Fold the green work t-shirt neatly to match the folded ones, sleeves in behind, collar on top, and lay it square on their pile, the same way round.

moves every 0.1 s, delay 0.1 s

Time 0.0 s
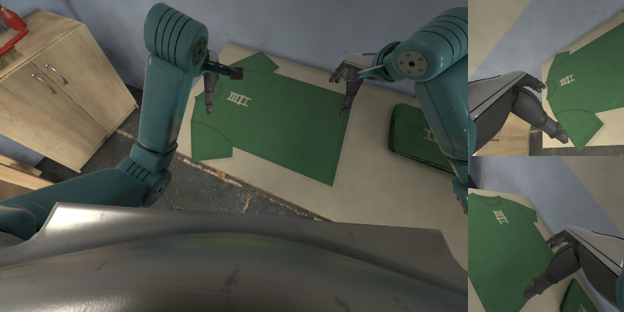C563 R570589339500600500507500600096t515488623i521606624m504606625e612577268 L488589341500600500493500400096t515512623i521394624m504394625e453595283 E504563

hold
B502503495
B507509483
B513517467
B520525452
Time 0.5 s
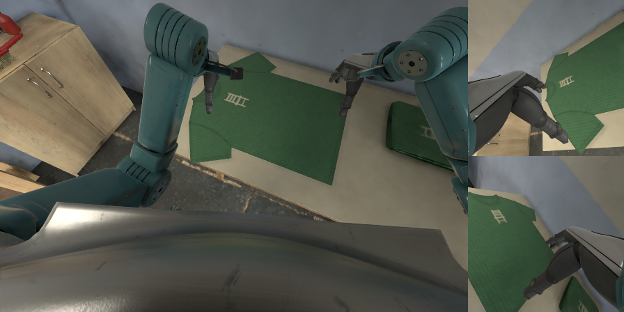C563 R570589339500600500507500600096t515488623i521606624m504606625e612577269 L488589341500600500493500400096t515512623i521394624m504394625e452595284 E504563

B525531441
B527533435
B527533434
B526532438
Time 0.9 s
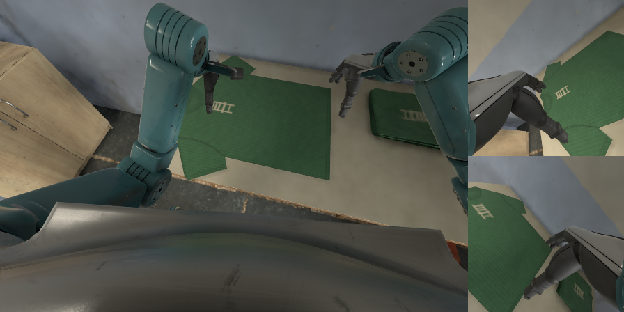C563 R570589339500600500507500600096t515488623i521606624m504606625e612577268 L488589341500600500493500400096t515512623i521394624m504394625e453595283 E504563

B522528446
B517521458
B511513473
B504505489
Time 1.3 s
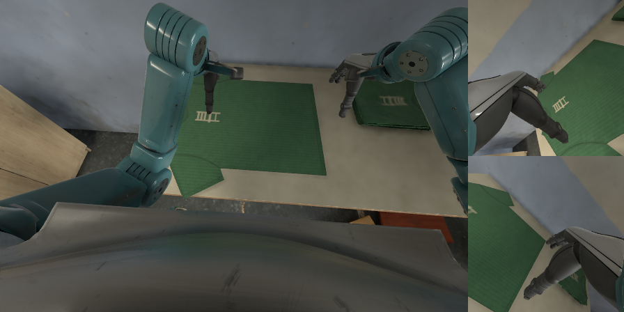C563 R570589339500600500507500600096t515488623i521606624m504606625e613577268 L488589341500600500493500400096t515512623i521394624m504394625e453595283 E504563

hold
hold
hold
hold
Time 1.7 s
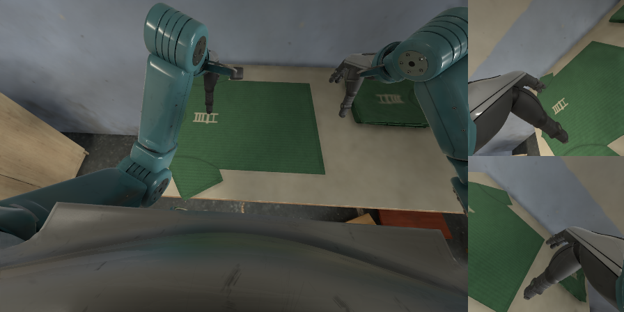C563 R570589339500600500507500600096t515488623i521606624m504606625e612577268 L488589341500600500493500400096t515512623i521394624m504394625e453595283 E504563

R502507501t500501500 L494507502t500499500e489502499
R504513501t500505501i500497501m500498500 L489513502t500495501i500503501m500502500e477504498
R505518501t500501501i500498501 L484518503t500499501i500502501e470505496
R506521502t500507502i500497501 L482521504t500493502i500503501e467505495
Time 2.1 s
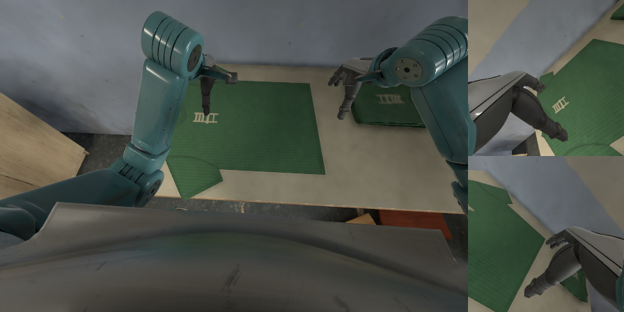C563 R571594339500600500507500600096t515491624i521604625m504605625e613578266 L484594342500600500493500400096t515509624i521396625m504395625e445596283 E504563

R508524502t500510502i500495501m500497500 L480524505t500499500m500503500e463504494
R508526502t500504500i500496500m500495500 L478526505t500498500i500501500e465504490
R508527502m500495500 L476528505t500499500i500503500m500505500e471506484
R508529502t500499499m500495500 L475529505t500496500m500505500
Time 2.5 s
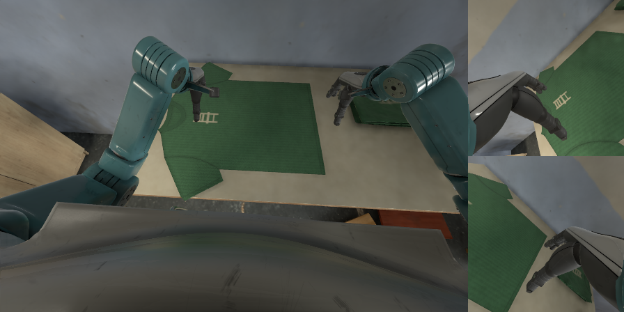C563 R574605340500600500507500600087t515496624i521595627m504600625e614581260 L475604344500600500493500400092t515507624i521402627m504399625e431598278 E504563

R509531503i500504498 L474531506i500499499m500505500
R510532503i500502498m500495500 L472532506i500499498m500505500
R510532503t500501499i500499498 L472533506i500501498
R510533503t500503500i500505498m500498500 L471533507t500499499i500493498m500505500
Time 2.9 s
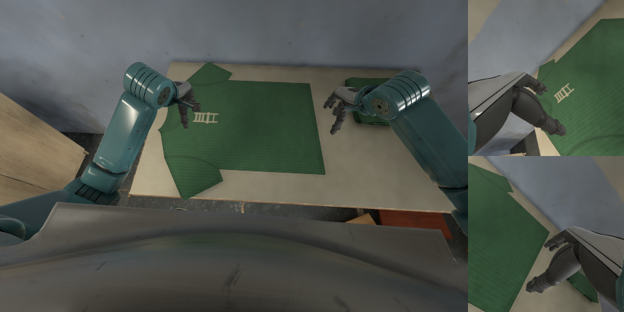C563 R578618341500600500507500600083t515497624i521595626m504595625e614583255 L463618347500600500493500400082t515503625i521405626m504405625e422601270 E504563

R509533503t500517501i500496501m500494500 L472533507t500496500i500491499
R509532503t500504500i500497500m500495500 L472532506t500495500m500505500
R509531502t500502499i500496499 L473531506t500495500
R509530502t500499499i500495499m500497500 L474530506t500496500m500504500
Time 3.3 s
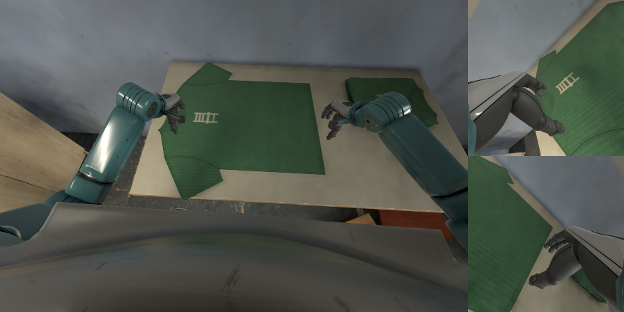C563 R582632342500600500507500600071t515505625i521592626m504590625e612586252 L451632350500600500493500400079t515498624i521397625m504410625e415601264 E504563

R508529502t500506500i500499500m500497500 L476529505t500499500m499500500
R508527503t501517500i500492501m500492500 L477527505t500493500i500504501m500503500
R507524502t500502500i500496500m500497500 L479524505t500498500i501500500
R507522502t500498500m500498500 L481522504t500496500i500504500m500504500
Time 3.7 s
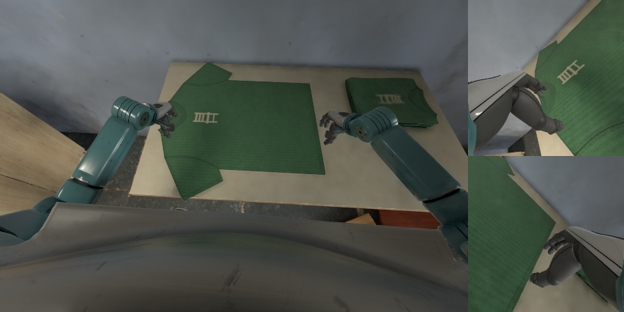C563 R586643343500600500507500600055t516515625i521586626m504584625e610588251 L442643352500600500493500400070t516493625i521402627m504413625e412600261 E504563

R505519501i500498499 L484519503t500498500i500506499
R504515501 L487516503
R503509501 L492509502i500504498
Li500506499
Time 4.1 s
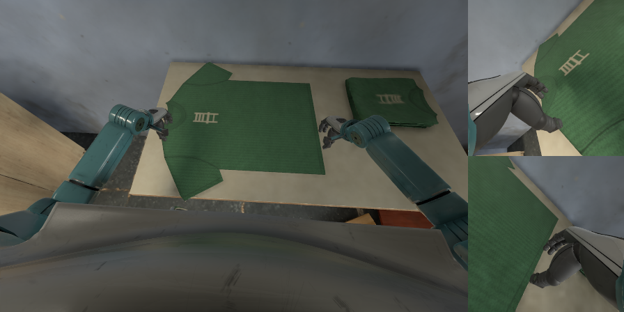C563 R587650344500600500507500600059t515510625i521584625m504584625e609590251 L436650353500600500493500400064t516491625i521409626m504415625e410600260 E504563

L500500500t500496500i501500500m500502500
Lt500487499i500504500m500505499
Lt499500500i500504500m501500500
Li500503500m500498500 E492499
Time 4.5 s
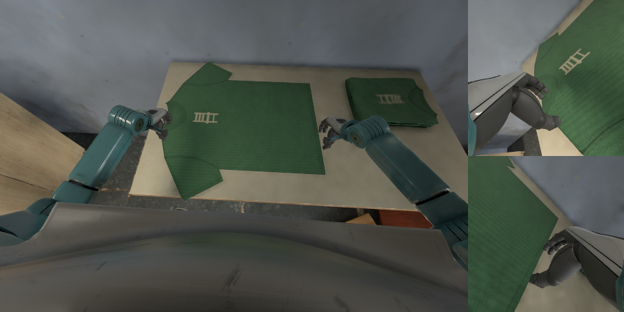C563 R587650344500600500507500600059t515510625i521584625m504584625e609590251 L436650353500600500493500400053t515484624i521413626m504418625e410600260 E504563

Lt500503500m500499500 E469496
Lt501491499i500505500m500503500 E437492
Lt501483498i500510499m500506499 E405488
Lt501483497i500510499 E383485
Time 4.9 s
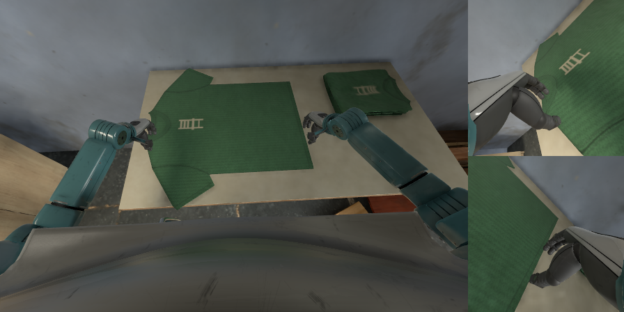C562 R561650360500600500485500599059t515510625i521584625m504584625e602590274 L411650335500600500515500401045t516480624i521419625m504420625e407600239 E491562

Lt501490498i500509499 E375484
Li500506499 E385485
Lt500499500 E410488
E445493
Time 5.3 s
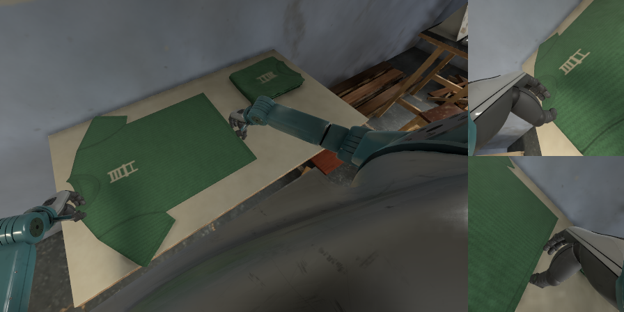C558 R493651372500600500439500579059t515510625i521584625m504584625e570591317 L373651278500600500561500421030t516470622i521429624m504422624e416601191 E462558

hold
hold
hold
hold
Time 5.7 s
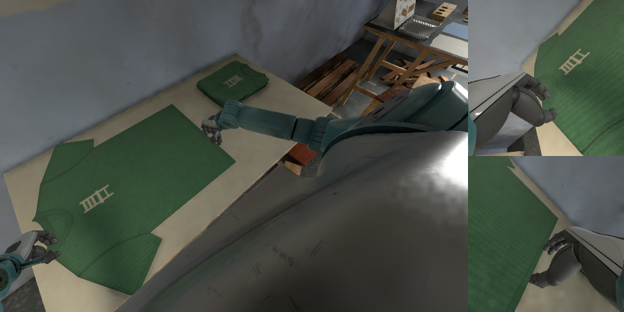C557 R480651370500600500432500573059t515510625i521584625m504584625e562592322 L370651265500600500568500427030t516470622i521429624m504422624e420601183 E457557

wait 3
Lt499516502i500491501m500498501
Lt499520502i500487501m500493501
Li500489501m500494501
hold
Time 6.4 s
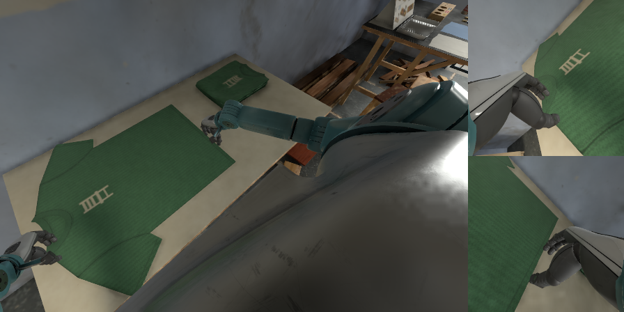C557 R480651370500600500432500573059t515510625i521584625m504584625e562592322 L370651265500600500568500427055t515487624i521417625m504417625e420601183 E457557

hold
R500503499t500499500i500501500m500501500 L500504500t500500501i500501500m500501500
R500507499 L500507499t500502500i500499500m500499500
R500511499 L500510498t500502500m500498500
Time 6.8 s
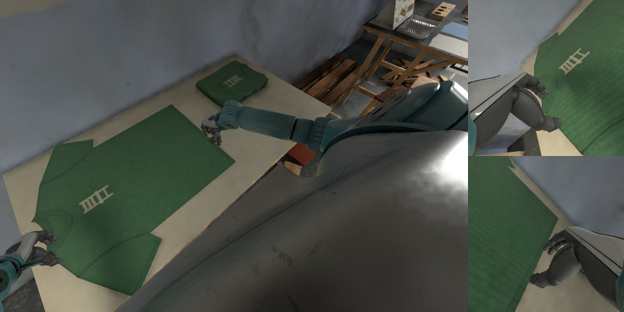C557 R480653370500600500432500573060t515509625i521584625m504585625e562592322 L370653265500600500568500427059t515490624i521416625m504416625e420602183 E457557

R500512499t500498500i500502500m500502500 L500512498i500497500
R500513498500499500500 L500514498t500502500i500498500m500498500
R500515498t500498500i500502500m500502500 L500515498500499500500t500502500i500498500m500498500
R500515498 L500515498
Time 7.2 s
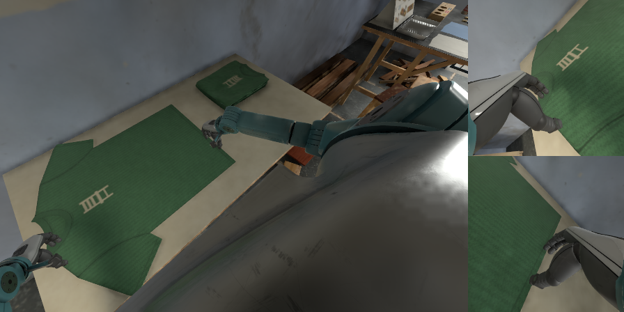C557 R480658369500600500431500573064t515508625i521586625m504587625e560594321 L370658264500600500568500427064t515493624i521414625m504414625e422602184 E457557

R500515498t500498500i500502500m500501500 L500515497t500502500i500498500
R500514499i500501500m500501500 L500514497i500499500m500499500
R500513499i500501500m500501500 L500513498i500499500m500499500
R500510498 L500511499m500499500
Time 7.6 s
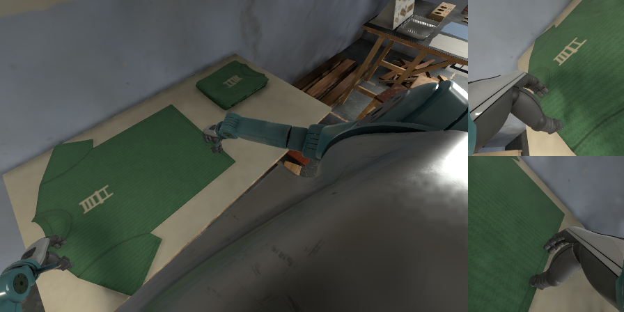C557 R480664369500600500431500573067t515506625i521588625m504588625e558595319 L370665263500600500569500427066t515494624i521412625m504412625e423603184 E457557

R500508498 L500508499
R500505499 L500504499
hold
hold
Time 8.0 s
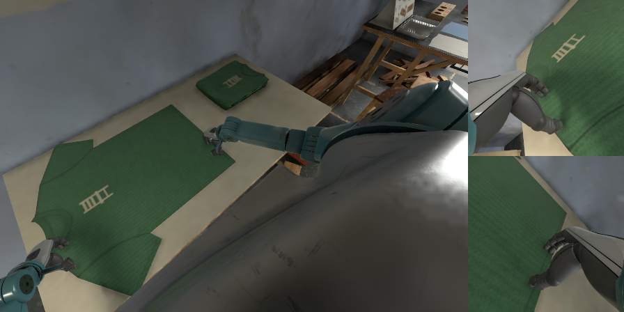C557 R480667368500600500431500573067t515506625i521588625m504588625e558596318 L370667263500600500569500427067t515494624i521412625m504412625e423603185 E457557

hold
R500502500 L500502500
R500504500 L499504500
hold
hold
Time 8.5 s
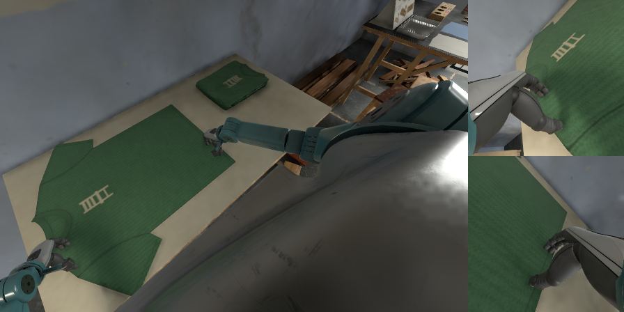C557 R480668368500600500431500573067t515506625i521588625m504588625e557596318 L370668263500600500569500427067t515494624i521412625m504412625e423603185 E457557

hold
Rm500501500
hold
L500501500
R500502500 L500502500
R500503501 L500503500
hold
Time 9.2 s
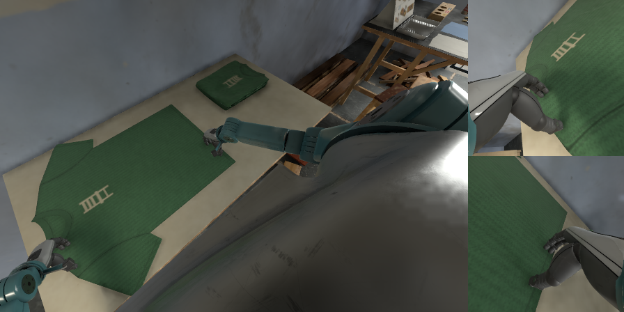C557 R480668368500600500431500573067t515506625i521588625m504588625e557596318 L369668263500600500569500427067t515494624i521412625m504412625e423603186 E457557

R500502500
hold
Lm500499500
Rt500499500i500499501m500500501 Lt500499500i500501500m500500501
Rt500501500i500498500 Lt500496500i500502500m500501500
R500503500t500508500i500494500m500497500 L500502500t500492500i500505500m500502500
Rt501519499i500488499m500494499 Lt501485500i500509500m500505500
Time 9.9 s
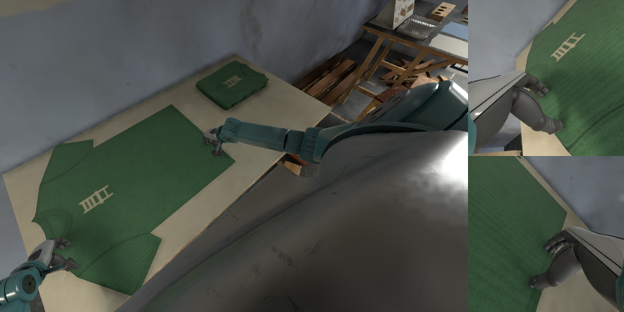C557 R479668368500600500431499573066t515505625i521586625m504587625e557596318 L369668263500600500569500427064t515493624i521413625m504413625e423603186 E457557

Rt502530496i500481498m500490499 Lt501481498i499513499m500508499
Rt502529494i500481497m500488498 Lt501484498i499512499m500508499
Rt501517496m500489499 Li500509499m500507499
Rt500503500i500493500m500492500 Lt500498500m500506500
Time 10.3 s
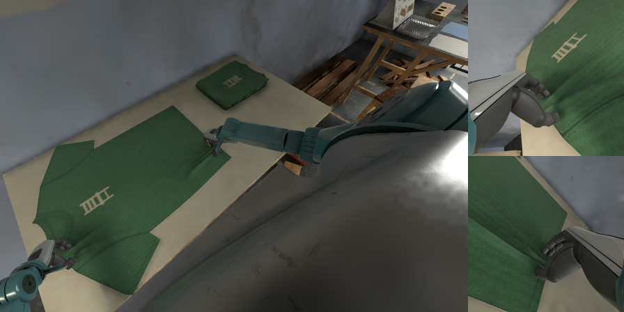C557 R479668368500600500431500573021t517535621i521567623m504575623e557596318 L369668263500600500569500427035t516474623i521425625m504421624e423603186 E457557

Rt499495502i500498501 L501502499t499502501i500502500m500504501
Rt499493502i500501501m500499501 Lt499504501m500501501
Rt499488502i500508501m500505501 Lt499508501i500497501m500498501
Rt499483502i500514501m500509501 Lt499511501i500493501m500495501
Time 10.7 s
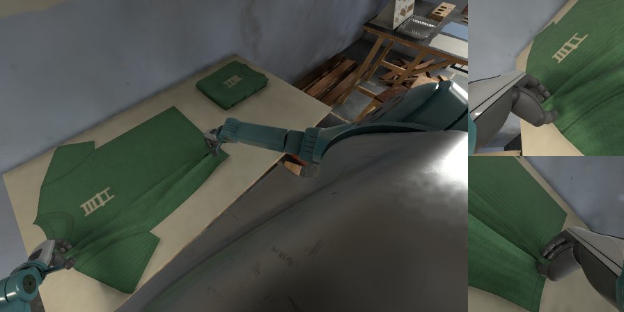C557 R479668368500600500431500573021t516531622i521565624m504570624e557596318 L369668263500600500569500427033t516475623i521427625m504425625e423603186 E457557

Rt499484502i500514501m500510501 Lt499511501i500493501m500495501
Rt499486501i500512501m500508501 Lt500509500i500493500m500495500
Rt500489501i500509501m500506501 Lt500506500i500495500m500496500
Ri501507500 Lt500505500i501495500m500496500
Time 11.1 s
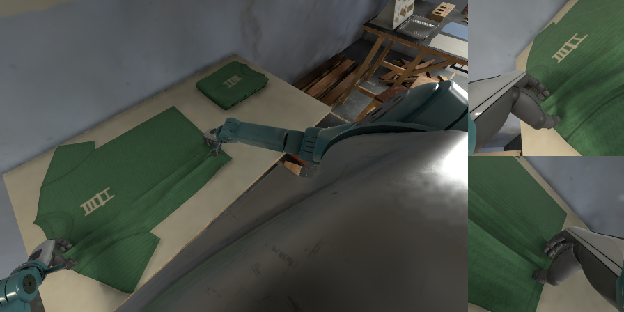C557 R479668368500600500431500573050t515515624i521579625m504580625e557596318 L369668263500600500569500427050t515486624i521421625m504421625e423603186 E457557

Rt500497500i501504500 Lt500501500i501498500m500498500
Rt500504500i500499500m499500500 Lt500496500i500501500m500500501
Rt501513499i500492500m500497500 Lt501488499i500507500m500503500
Rt501523497i499486499m500493499 Lt501481498i499512499m500506500
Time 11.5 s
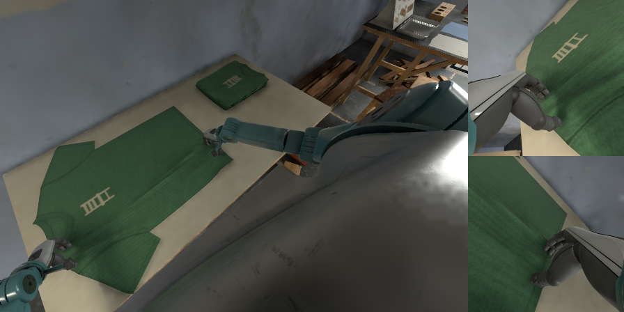C557 R479668368500600500431500573055t515512624i521582625m504582625e557596318 L369668263500600500569500427052t515487624i521419625m504419625e423603186 E457557

Rt502529493i499482497m500491498 Lt501479496i500514498m500508499
Rt502524494i500484497m500490499 Lt501484497i500512498m500508499
Rt501509498i500492499m500493500 Lt500494499i500506499m500506499
Rt499498502i500499500 Lt500501501i500502500m500503500
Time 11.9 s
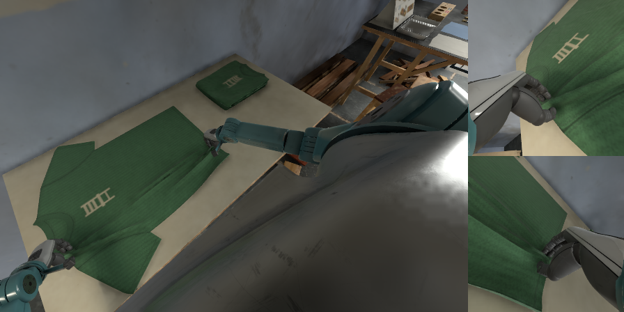C557 R480668368500600500431500573011t517541619i521564623m504571623e557596318 L369668263500600500569500427019t516465621i521434624m504428624e423603185 E457557

Rt499493503i500502501m500499501 Lt499505502i500499501m500501501
Rt499488503i500506501m500502501 Lt499509502i500496501m500498501
Rt499483503i500509502m500505501 Lt499513502i500493501m500496501
Rt499484502i501509501m500505501 Lt499512502i500492501
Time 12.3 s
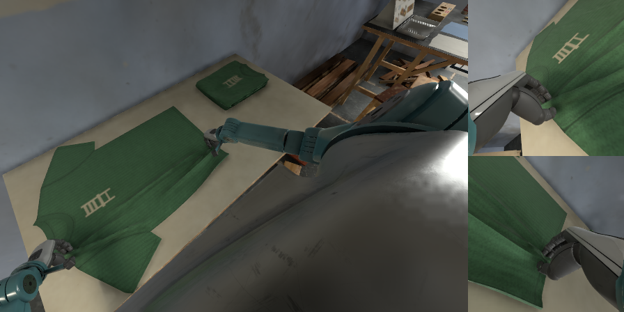C557 R479668368500600500431500573020t516533622i521566624m504569624e557596318 L369668263500600500569500427024t515471623i521433624m504429624e423603186 E457557

Rt499487502i501508501m500505501 Lt500510501i500493501m500496501
Rt500490501i501507501m500504501 Lt500508501i500494501
Ri500505501 Lt500507501
Rt500497501m500502501 Lt500503501
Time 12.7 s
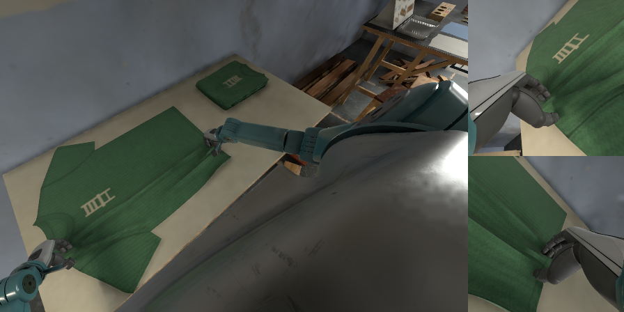C557 R479668368500600500431500573041t515519624i521575625m504575625e557596318 L369668263500600500569500427040t515481624i521426625m504425625e423603186 E457557

Rt500504500i500499500m500500501 Lt500497500i500501500
Rt501513499i500493499m500497500 Lt501489498i500506499m500503499
Rt501520496i500488498m500494499 Lt501483497i500510499m500505499
Rt502521495i499487497m500493498 Lt501483496i500510498m500506499
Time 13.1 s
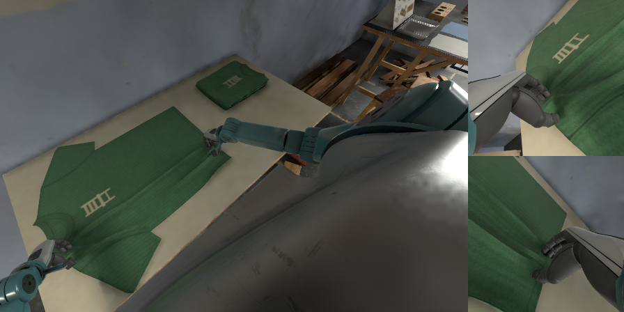C557 R479668368500600500431500573033t515524624i521571625m504574625e557596318 L369668263500600500569500427034t515476624i521428625m504426625e423603186 E457557

Rt501517495i499489497m500493498 Lt502482495i500512497m500507499
Rt500506499i500495499m500496500 Lt501490497i500508498m500506499
Rt499499502i500499501 Lt500497500i500504500
Rt499495502i500501501 Lt499502502i500501501m500502501
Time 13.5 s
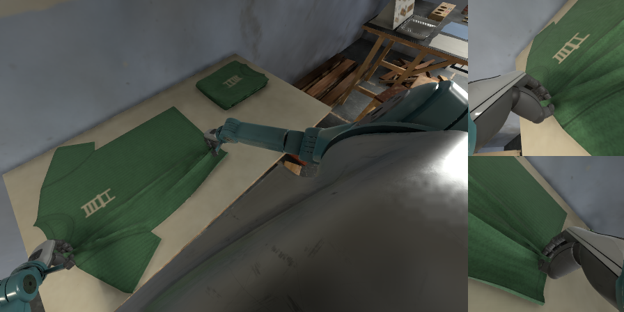C557 R480669368500600500431500573007t516541620i520561623m504566623e557596318 L370669263500600500569500427008t517459620i521439623m504433623e423603186 E457557

Rm500498501 Lt499503502i500500501
Rt500496501i500501501
Rt500499501 Lt500500501i500501500m500502500
Rt500504500i500497500m500497500
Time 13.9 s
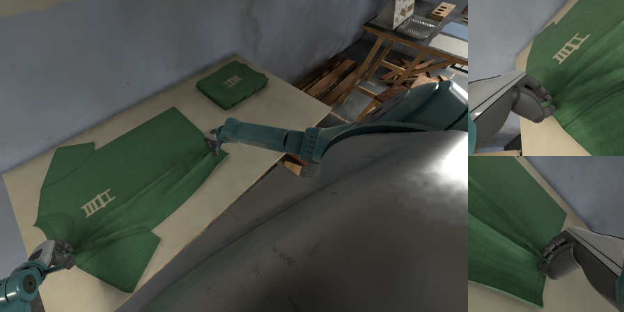C557 R479668368500600500431500573012t516536622i520561624m504565624e557596318 L369668263500600500569500427010t516462622i521440624m504435624e423603186 E457557

Rt501508498i500495499m500496499 Lt500497500i500502500m500503500
Rt501512496i500491498m500494499 Lt500492498i500505499m500504500
Rt501514495i500490497m500494499 Lt501489496i500508498m500506499
Rt501514495i500490497m500494499 Lt501487494i499510497m500507498
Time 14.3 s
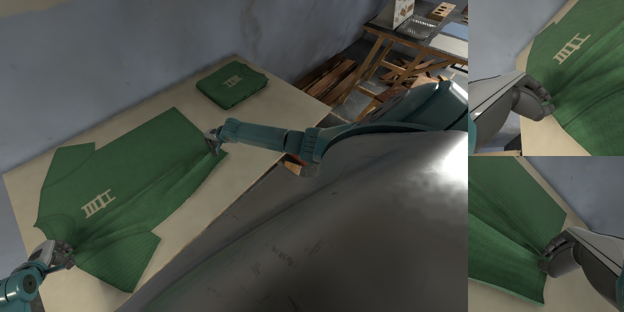C557 R479668368500600500431500573004t516541622i521558624m504561624e557596318 L370668263500600500569500427004t516459622i521442624m504438624e423603186 E457557

Rt502518492i499487495m500493498 Lt501484493i499512496m500507498
Rt502519491i499486494m500493497 Lt501483493m500507498
Rt503523489i499483493m500492497 Lt502478490i499515494m500508497
Rt503525487i500481492m500491496 Lt503475487i499518492m500509496
Rt503526487 Lt503474487i500519492m501510496
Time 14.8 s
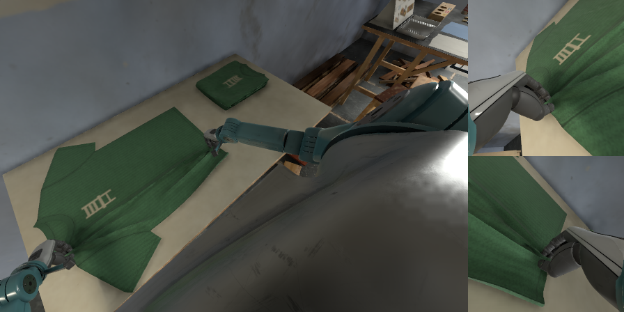C557 R479668368500600500431500573002t516541622i521558624m504559624e557596318 L370668263500600500569500427001t516458622i519442624m504441624e423603186 E457557

Rt503527486i499480491m501490496 Lt504473486i501520491
hold
Rt502528486i493483492m501489496 Lt501472485m500510495
Rt503529486i491486494 Li491517493m500511495
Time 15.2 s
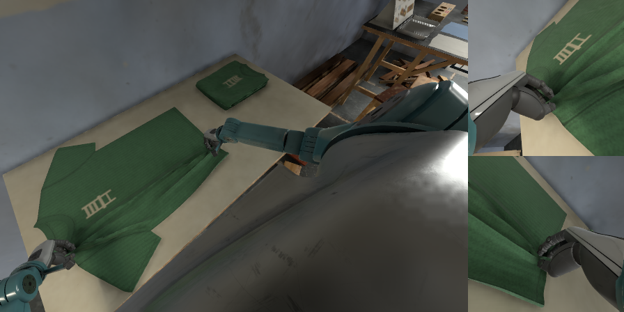C557 R480668368500600500431500573001t515541622i527554623m504559624e557596318 L369668263500600500569500427001t519459623i529445624m505441624e423603186 E457557

Ri493484493
Rt506529485i496481491m500488495 Lt501471485i493518492
Li498520491
Lm500510496
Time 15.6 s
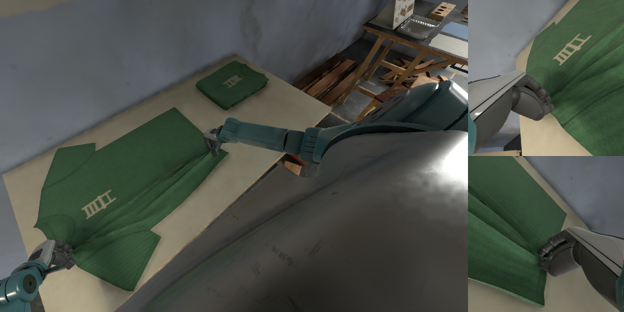C557 R479668368500600500431500573001t514541622i525555624m503559624e557596318 L370668263500600500569500427001t515459622i519443624m505442624e423603186 E457557

hold
Ri495481491 Li500521490m500511495
Rm502488495 Lt504470484
hold
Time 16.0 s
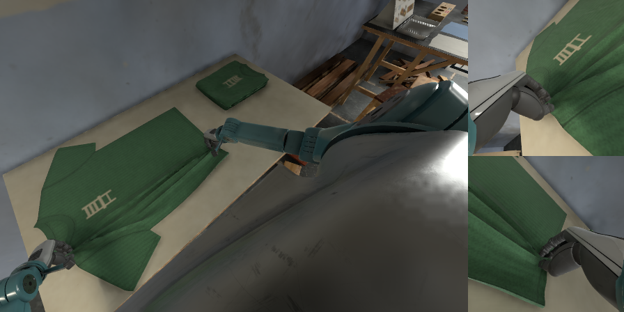C557 R479668368500600500431500573001t513541622i524555624m503559625e557596318 L370668263500600500569500427001t516459623i520444625m505443624e423603186 E457557

hold
hold
R501498500 L500498500
R501495500 L500494500
R500492500 L499491500
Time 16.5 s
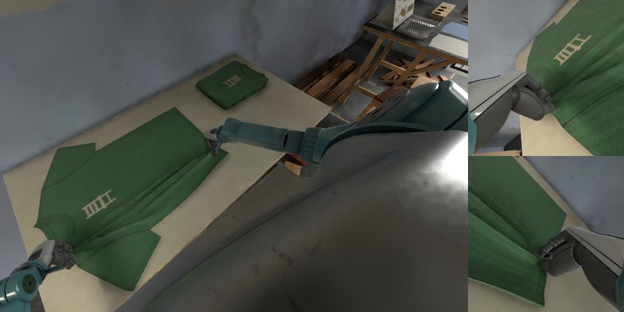C557 R480668368500600500431500573001t514541622i524555624m504559625e558596318 L370668263500600500569500427001t516459623i520444625m505443624e423603185 E457557

R500490500 L499490500
R500490500m500487495 L500490500
R500489501 L500490500
R501486501t506530485 L500486500501500501500
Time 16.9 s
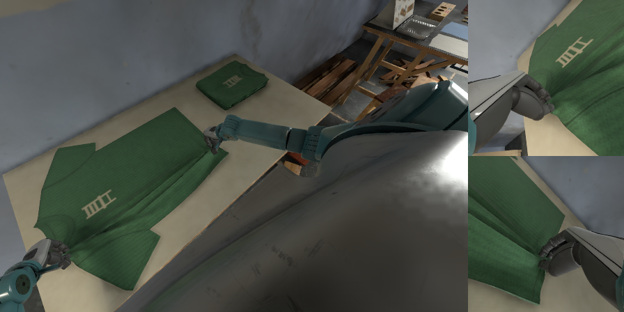C557 R480664368500600500431500573001t514541623i524555624m504559625e559595319 L370664263500600500569500427001t516459623i520444625m505443624e423603184 E457557

R501482500501499501500t506530484 L500482499
R501476500502499502500t506531484i495480490e512492505 L500476499502500502500
R501472500502500503500m501487494e513491506 L499472499502500502500
R500468500502500503500 L499468499502500502500
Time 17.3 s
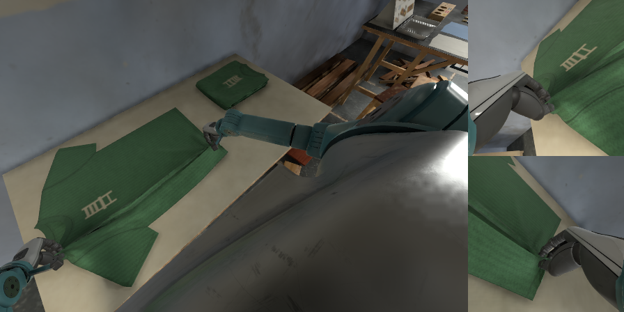C557 R480655368498600502431497572000t513541623i524555624m503558625e564592321 L370655263498600502569503427001t516459623i520444625m505443624e422602180 E457557

R500466500503500503500 L500466499503500502500
R501464501503500502500 L500465499503500503500
R502465500503500502500 L500465499503500503500
R501467500502500503500 L500467499502500502500
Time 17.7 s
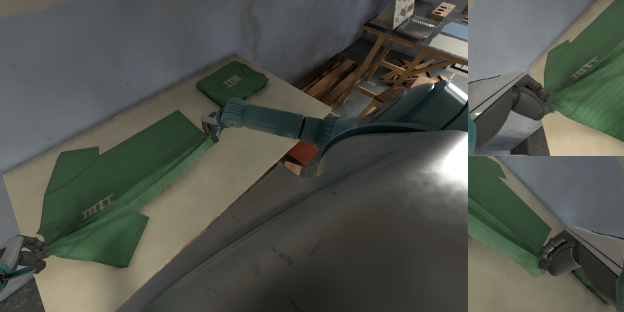C557 R480640368494600506431491572000t513541623i524555625m503558625e569589323 L369641263494600506569509428001t516459623i520444625m505443624e421600177 E457557

R501470500502500503500 L500470499502500502500
R501475501502500502500 L499474500502500502500
R501480501 L499480499502500502500
R500488500 L500488500
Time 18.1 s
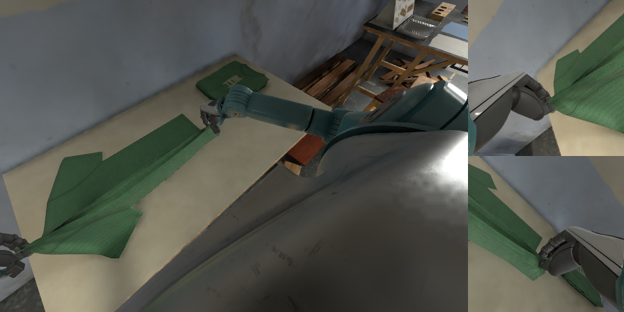C557 R480629369491599509432487572000t513541623i524555625m503558625e571586325 L369629263491599509568513428001t516459623i520444625m505443624e419599175 E457557

L500496500
hold
hold
hold
